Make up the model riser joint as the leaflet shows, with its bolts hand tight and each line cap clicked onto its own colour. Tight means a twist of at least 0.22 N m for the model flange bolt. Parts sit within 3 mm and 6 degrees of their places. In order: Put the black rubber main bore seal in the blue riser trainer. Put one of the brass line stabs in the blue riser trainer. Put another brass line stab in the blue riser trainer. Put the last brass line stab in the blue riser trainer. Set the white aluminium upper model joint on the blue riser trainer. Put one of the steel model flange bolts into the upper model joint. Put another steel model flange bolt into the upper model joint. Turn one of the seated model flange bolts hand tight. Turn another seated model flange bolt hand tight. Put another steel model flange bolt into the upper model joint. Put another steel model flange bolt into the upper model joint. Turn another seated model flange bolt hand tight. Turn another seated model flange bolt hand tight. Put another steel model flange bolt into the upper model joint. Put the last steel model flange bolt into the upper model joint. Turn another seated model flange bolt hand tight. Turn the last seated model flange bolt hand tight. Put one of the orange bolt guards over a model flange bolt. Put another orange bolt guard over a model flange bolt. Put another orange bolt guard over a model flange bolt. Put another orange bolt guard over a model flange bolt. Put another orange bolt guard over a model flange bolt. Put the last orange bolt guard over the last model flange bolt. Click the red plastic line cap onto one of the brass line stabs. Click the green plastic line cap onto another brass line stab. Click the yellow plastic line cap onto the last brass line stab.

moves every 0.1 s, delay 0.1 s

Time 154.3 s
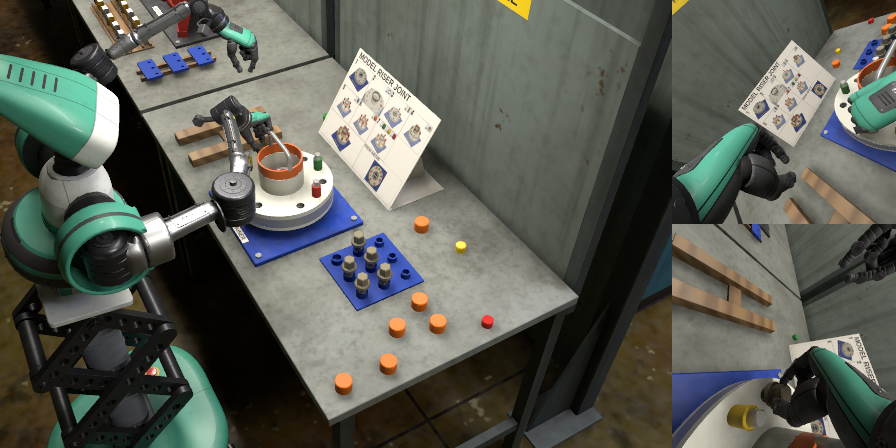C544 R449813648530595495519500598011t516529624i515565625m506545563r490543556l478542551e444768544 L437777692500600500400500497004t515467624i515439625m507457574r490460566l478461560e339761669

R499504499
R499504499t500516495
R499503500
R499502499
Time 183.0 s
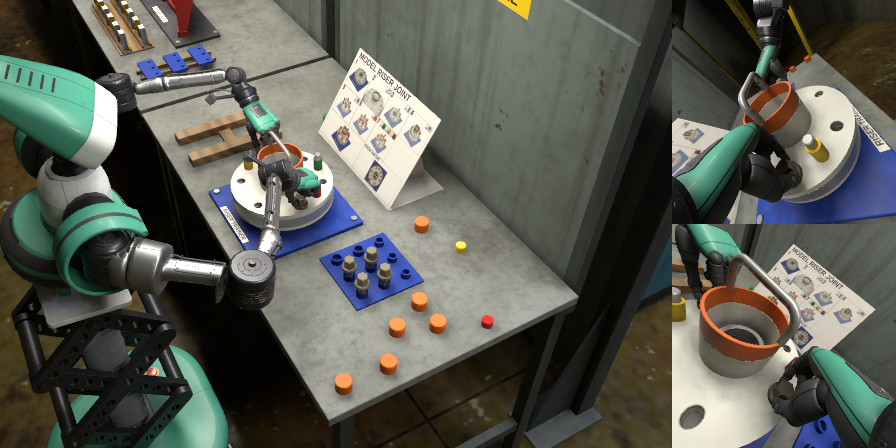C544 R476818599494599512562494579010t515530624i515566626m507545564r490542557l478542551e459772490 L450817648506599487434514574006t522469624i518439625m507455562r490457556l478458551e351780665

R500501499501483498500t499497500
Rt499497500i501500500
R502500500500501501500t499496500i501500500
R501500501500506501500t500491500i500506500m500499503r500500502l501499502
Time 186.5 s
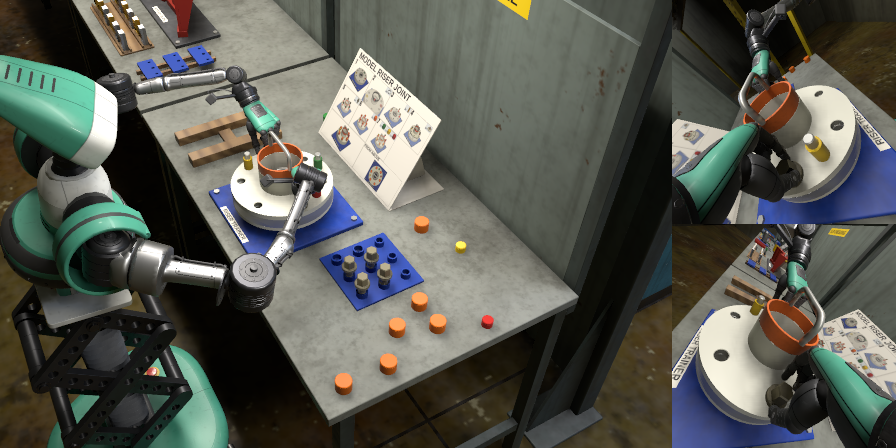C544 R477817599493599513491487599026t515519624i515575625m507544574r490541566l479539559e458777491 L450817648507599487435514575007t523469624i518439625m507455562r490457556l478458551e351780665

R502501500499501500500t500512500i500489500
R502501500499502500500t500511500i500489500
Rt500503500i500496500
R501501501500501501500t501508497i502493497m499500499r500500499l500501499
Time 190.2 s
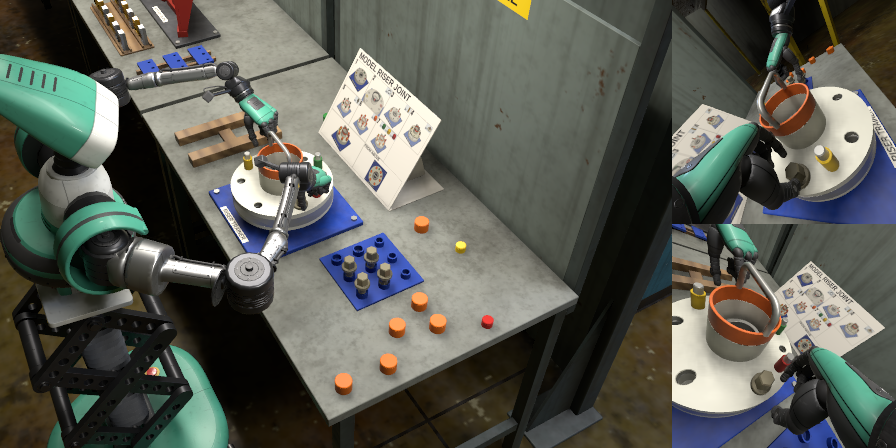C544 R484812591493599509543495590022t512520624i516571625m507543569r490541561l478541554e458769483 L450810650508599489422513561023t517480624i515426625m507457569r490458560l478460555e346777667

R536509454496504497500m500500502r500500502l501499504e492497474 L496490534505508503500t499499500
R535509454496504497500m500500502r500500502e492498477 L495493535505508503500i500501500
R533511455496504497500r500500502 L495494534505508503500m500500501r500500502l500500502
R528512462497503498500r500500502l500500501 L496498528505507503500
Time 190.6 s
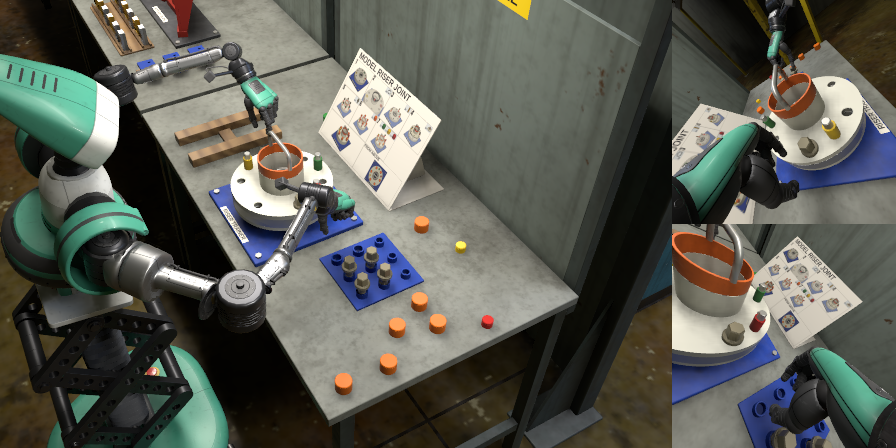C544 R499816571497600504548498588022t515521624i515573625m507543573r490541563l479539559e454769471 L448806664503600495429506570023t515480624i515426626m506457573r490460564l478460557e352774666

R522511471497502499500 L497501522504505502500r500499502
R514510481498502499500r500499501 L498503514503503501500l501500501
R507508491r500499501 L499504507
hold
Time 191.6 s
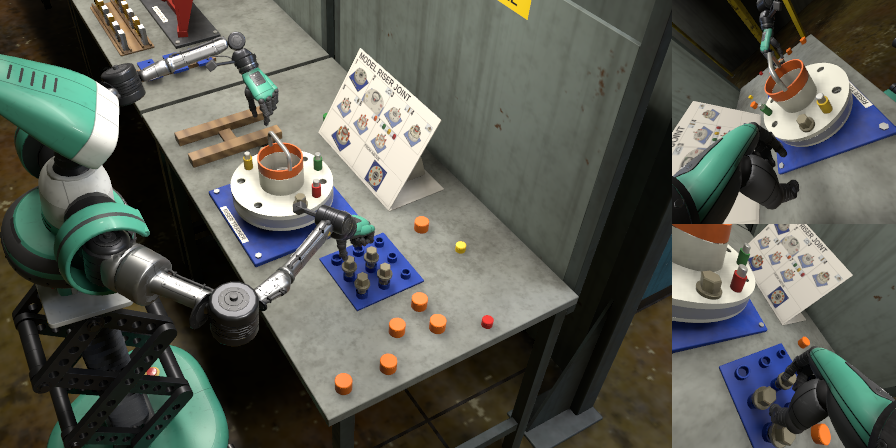C544 R509822557500600500552500586022t515521624i515573625m507543574r490540566l478539560e452770466 L447807674500600500435500576022t515479624i515427626m506457574r490460567l478461560e357773665

hold
hold
R499499499
R498498499
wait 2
R500500500
R500501500
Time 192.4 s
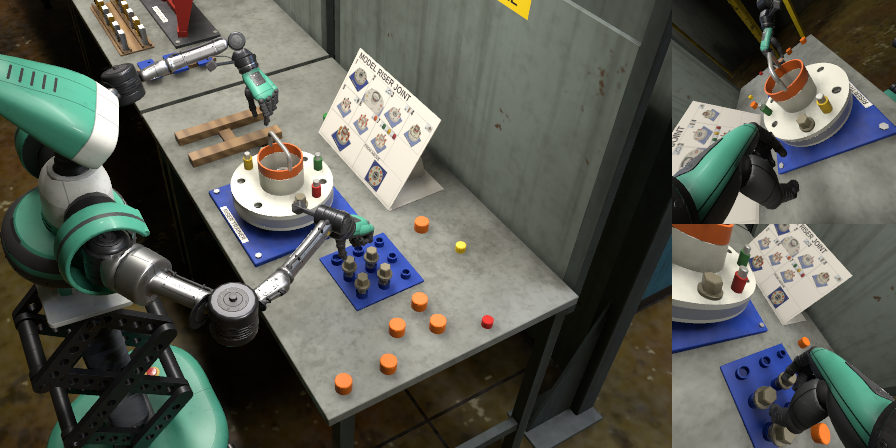C544 R509821557500600500552500585022t515521624i515573625m507543574r490540566l478539560e452770466 L447807674500600500435500576022t515479624i515427626m506457574r490460567l478461560e357773665

R500507501
R499515501
R499519501500500499500
R500519501
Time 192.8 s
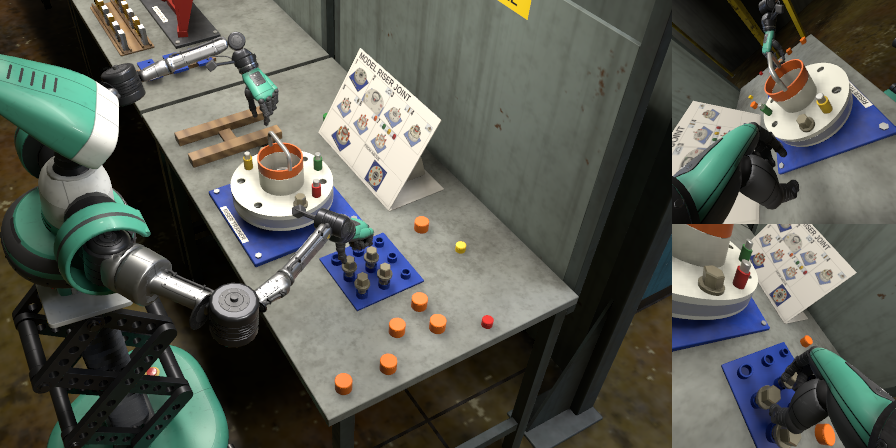C544 R509826557500600500552500585022t515521624i515573625m507543574r490540566l478539560e452771466 L447807674500600500435500576022t515479624i515427626m506457574r490460567l478461560e357773665

R499516500
R500511500
R500505500
hold
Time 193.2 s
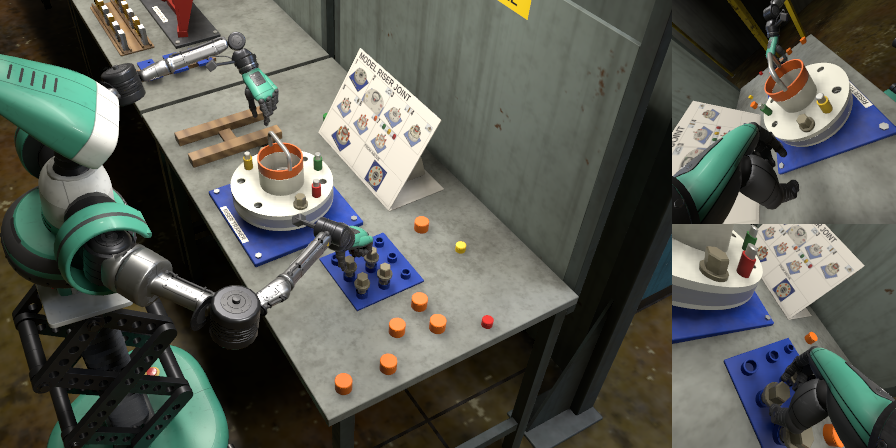C544 R509832557500600500552500585022t515521624i515573625m507543574r490540566l478539560e452773467 L447807674500600500435500576022t515479624i515427626m506457574r490460567l478461560e357773665

hold
R499500500t500504500i500496500
Rt500509500i500490500
R500501500t500510500i500489500
R500501500t500502500i500498500
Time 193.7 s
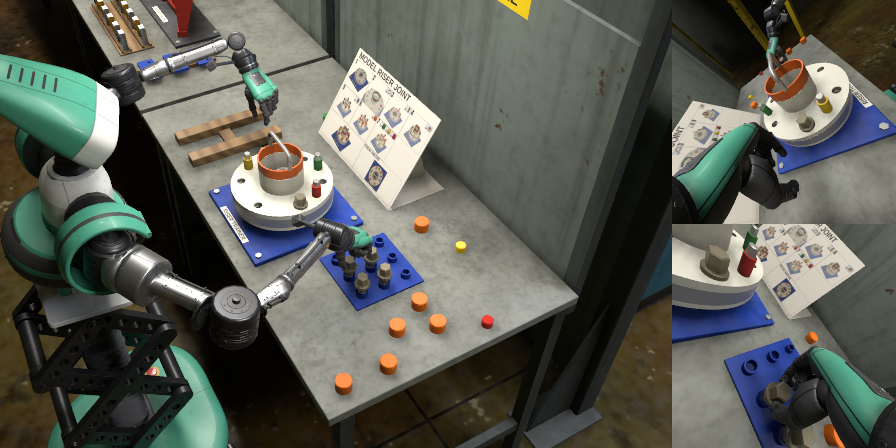C544 R509832557500600500552500585014t515526624i515566625m507543574r490540566l478539560e452774467 L447807674500600500435500576022t515479624i515427626m506457574r490460567l478461560e357773665

Rt501506499i501495498m500500498r500501498l501500498
R500501500t501513497i502489496m500500497r500500497
Rt502515496i502486496m500500497l501500497
Rt501517495i502485496m500500497r500500497
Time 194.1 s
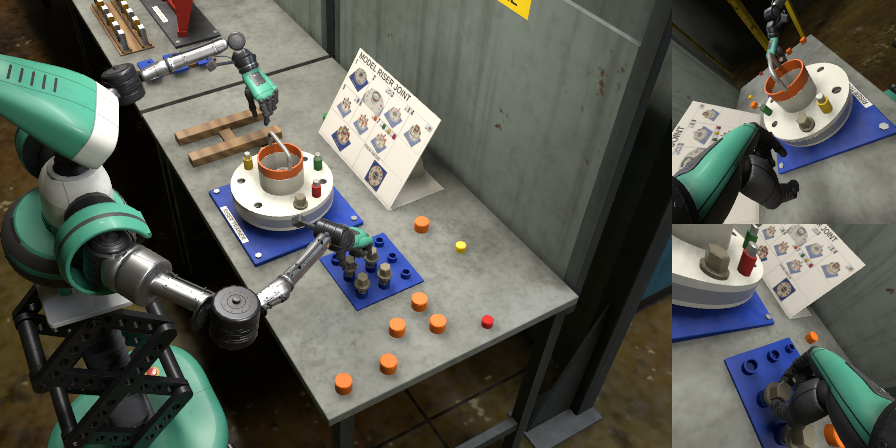C544 R509832557500600500552500585011t515528624i515564625m507544572r490540564l479539558e452774467 L447807674500600500435500576022t515479624i515427626m506457574r490460567l478461560e357773665

R500499500m500500497r500500497l501500498
Rm500500497l500500498
R500498500m500500497r500500497l500500498
hold
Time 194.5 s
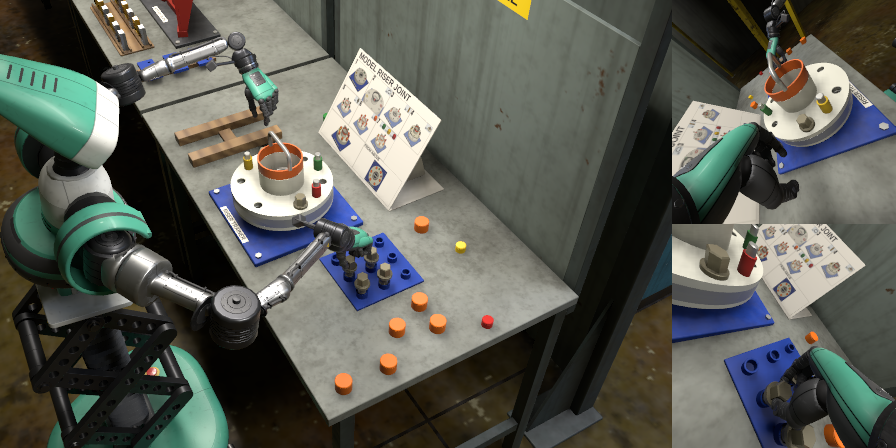C544 R509832557500600500552500585010t515529624i515564625m507544568r490540561l479539555e452774467 L447807674500600500435500576022t515479624i515427626m506457574r490460567l478461560e357773665

R500497500t502515496m500500497r500501497l500501498
R500496500
R499492500m500500497r500501498l500501498
R499486500
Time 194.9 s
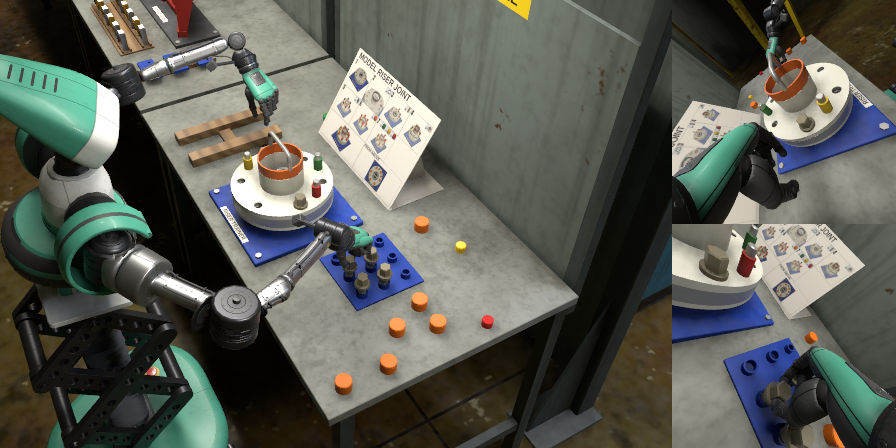C544 R509831557500600500552500585011t515529624i515564625m507544565r490541558l478540553e452774467 L447807674500600500435500576022t515479624i515427626m506457574r490460567l478461560e357773665

R500474501e501489499
R499463503m500501499r500501499l500501499 Le500495501
R496455512500501500500
R492452522500502500500 L499499500500500500500
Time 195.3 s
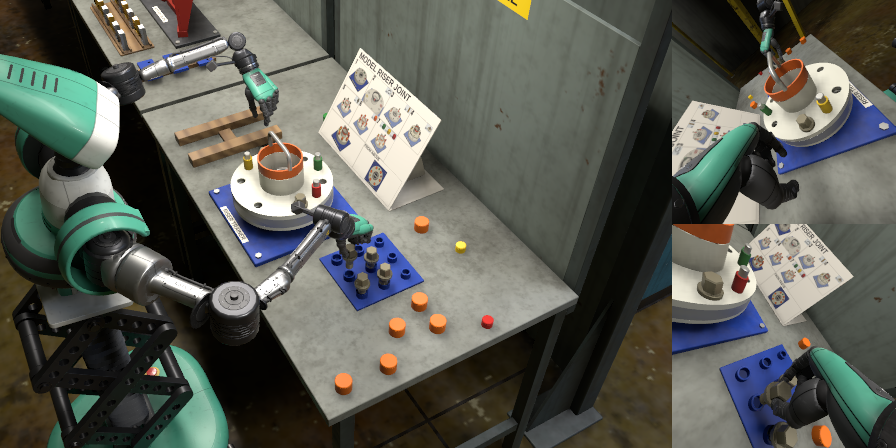C544 R508820558500600500552500585011t515529624i515564625m507544563r490541557l478541551e452770466 L447807674500600500435500576022t515479624i515427626m506457574r490460567l478461560e357772665

R488455533499502500500r499502499
R486460541500502500500
R484466546500502500500
R484471548500503500500e510486538
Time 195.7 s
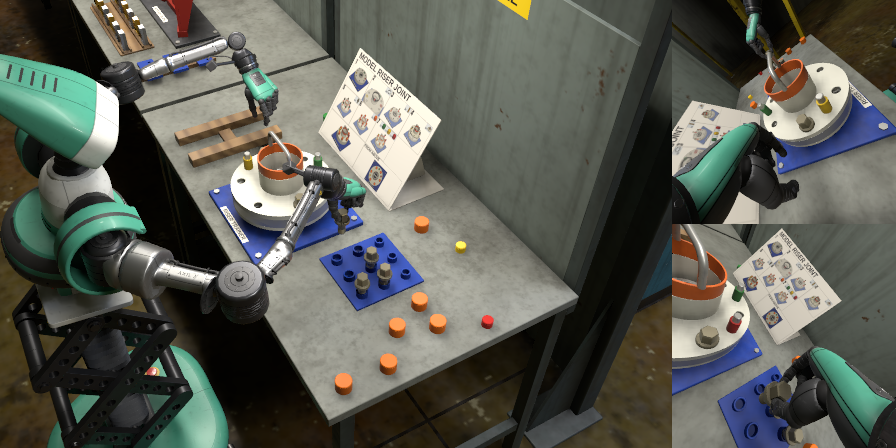C544 R503802573500600500554500584011t515529624i515564625m507545563r490543556l478542551e456765475 L447807674500600500435500576022t515479624i515427626m506457574r490460567l478461560e357771665

R483474549500503500500e508485541
R482477550500503500500e505486542
R481480551500503500500e503488546
R482481552500503499500e499488546
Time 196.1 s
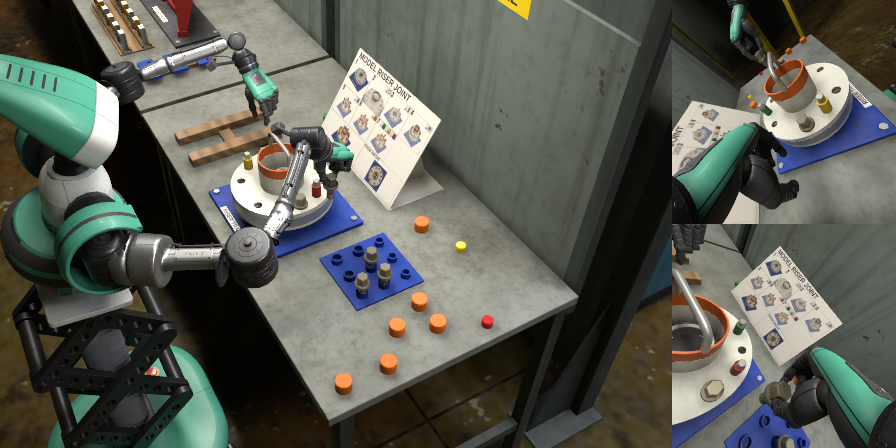C544 R496792594499600499558501581011t515529624i515564625m507545563r489543556l478542551e459759492 L447807674500600500435500576022t515479624i515427626m506457574r490460567l478461560e357771665

R482482552501503499500e496488549
R481482552501503499500e492487551
R480485552500503500500e487490552
R480489553500503500500e482492554
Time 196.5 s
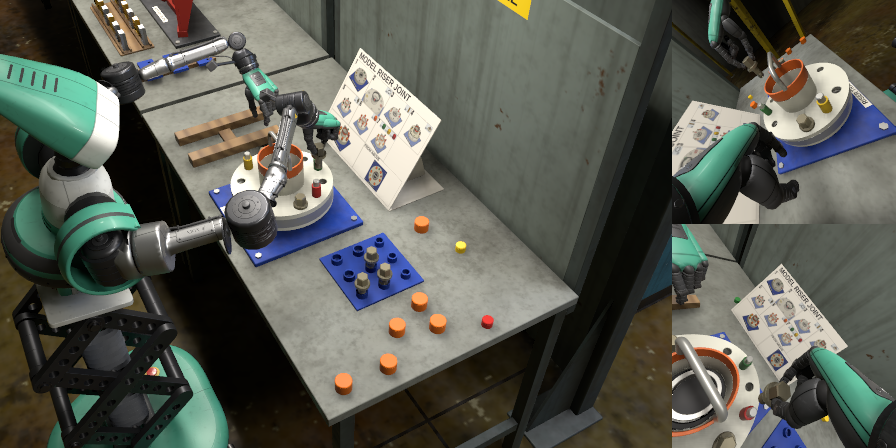C544 R489785616500600499562501579011t515529624i515564625m507545563r489543556l478542551e458754513 L447807674500600500435500576022t515479624i515427626m506457574r490460567l478461560e357771665

R481497553501503499500e478494552
R482507551501503499500e474498549
R484522545
R487534536501502499500
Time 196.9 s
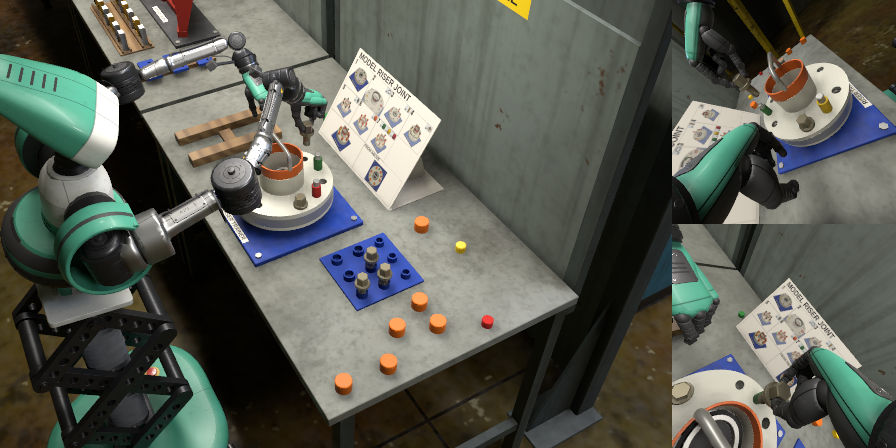C544 R481786638499600499565501576011t515529624i515564625m507545563r489543556l478542551e448751536 L447807674500600500435500576022t515479624i515427626m506457574r490460567l478461560e357771665

R492539522
R497534511t500516495
R500524503
R500514500
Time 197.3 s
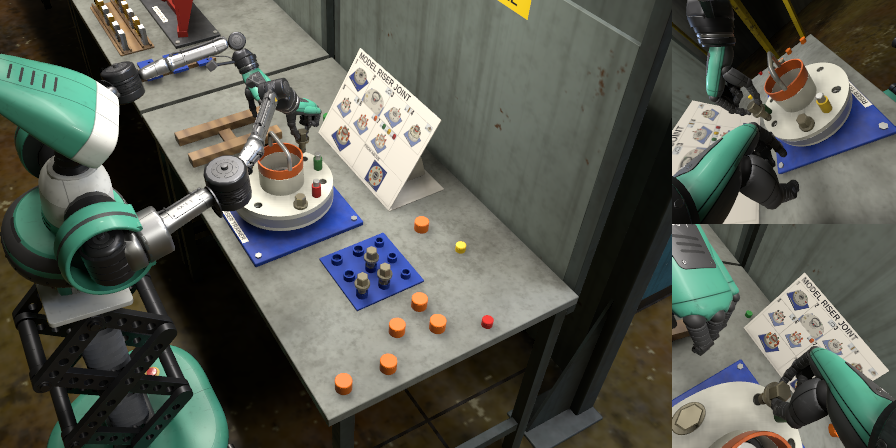C544 R478801647500600500566500575011t515529624i515564625m507545563r489543556l478542551e442758546 L447807674500600500435500576022t515479624i515427626m506457574r490460567l478461560e357771665

hold
R500501499
R500499499
hold
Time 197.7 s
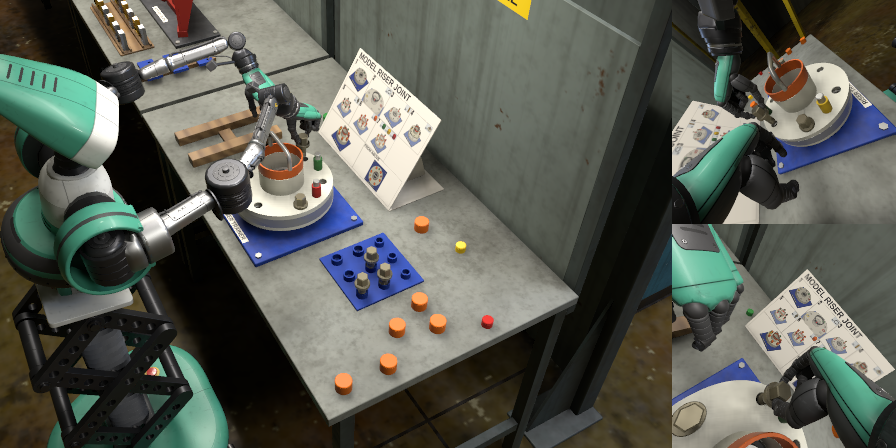C544 R478804647500600500566500575011t514529624i515564625m507545563r489543556l478542551e442760546 L447807674500600500435500576022t515479624i515427626m506457574r490460567l478461560e357771665

hold
hold
hold
R500501500
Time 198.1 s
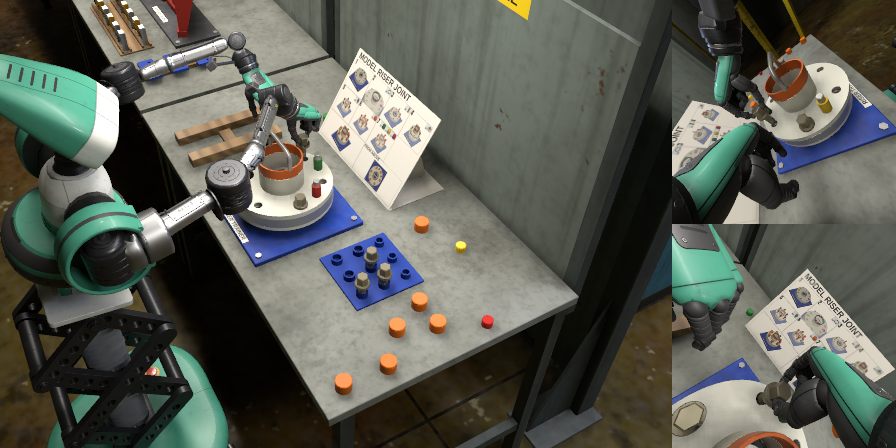C544 R478804647500600500566500575011t514529624i515564625m507545563r489543556l478542551e442760546 L447807674500600500435500576022t515479624i515427626m506457574r490460567l478461560e357771665

R500503501
R500504501
R500504501
R500504500
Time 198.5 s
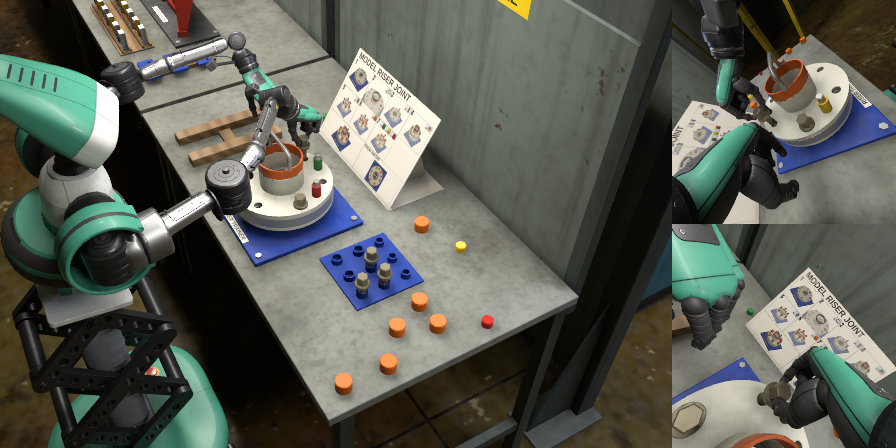C544 R478805648500600500566500575011t514529624i515564625m507545563r489543556l478542551e442761547 L447807674500600500435500576022t515479624i515427626m506457574r490460567l478461560e357771665

R500504500
R500504500
R499504500
R499504499
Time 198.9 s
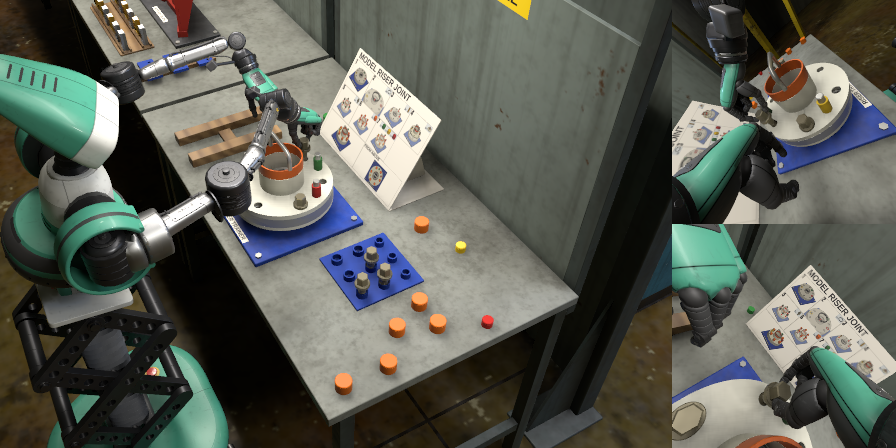C544 R479808648500600500566500575011t514529624i515564625m507545563r489543556l478542551e442762547 L447807674500600500435500576022t515479624i515427626m506457574r490460567l478461560e357771665

R499504499
R499504499
R500504499t503515496
R500504499
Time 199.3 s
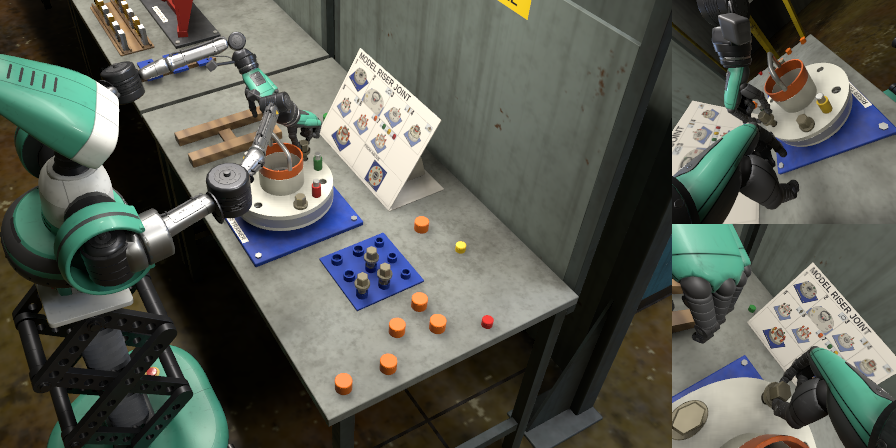C544 R478810648500600500566500575011t514529624i515564625m507545563r489543556l478542551e442763547 L447807674500600500435500576022t515479624i515427626m506457574r490460567l478461560e357771665

R500504500
R499505500
R499504500
R499504499
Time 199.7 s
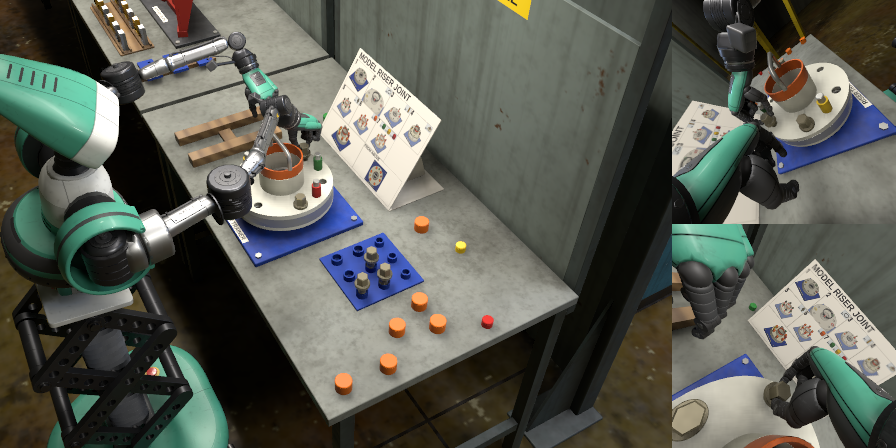C544 R478813648500600500566500575011t515529624i515564625m507545563r489543556l478542551e442765547 L447807674500600500435500576022t515479624i515427626m506457574r490460567l478461560e357771665

R499504499
R500504499
R499504500
Rt501515496i503484495
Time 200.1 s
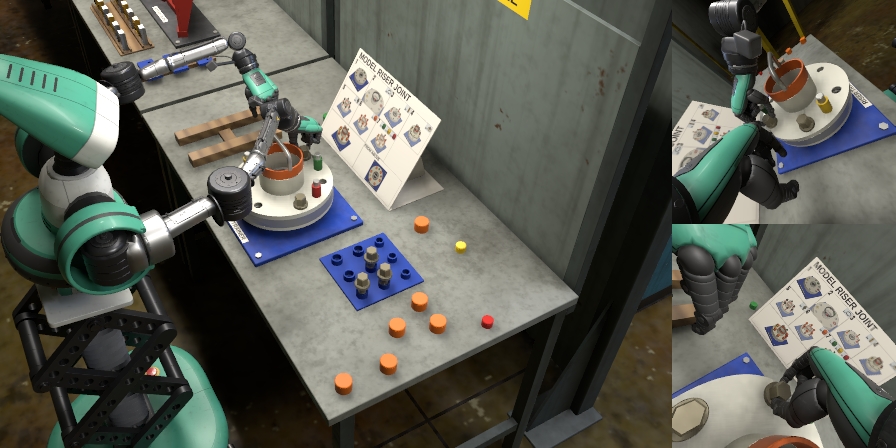C544 R479815648500600500566500575011t515529624i515565625m507545563r489543556l478542551e442766546 L447807674500600500435500576022t515479624i515427626m506457574r490460567l478461560e357771665

R500499500
R499499500
R499499500
hold
